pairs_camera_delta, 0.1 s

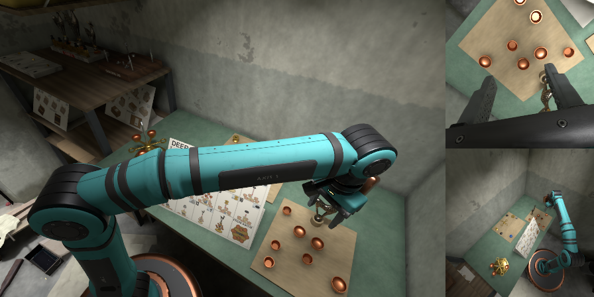R 262 169 563, -3 73 68, -48 -61 63, 62. Camera 805, 2 -74 -67

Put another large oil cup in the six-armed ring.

position x=+53 y=+42 z=-16 rotation rx=-0.4 ry=+0.1 rz=-0.2
